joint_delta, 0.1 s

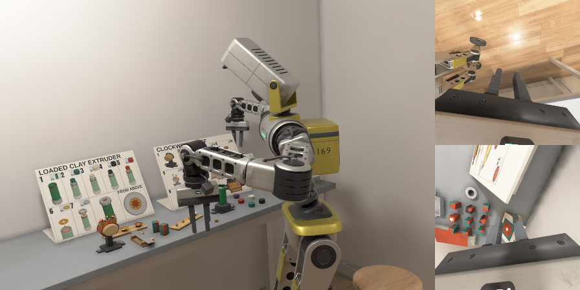R joints 96 110 -85 62 -91 98 66, 157 -723 196, 7 6 -100, 91 -41 4, 23. L joints 73 80 -65 124 92 -98 -39, 341 330 193, 0 0 -100, 99 13 0, 25. Torso joints 468. Base. Camera 298 1452 645, -2 -98 -20, -100 3 -8

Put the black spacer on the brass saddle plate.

R532489376469539436518500 L501500500500501499500500 B500500500
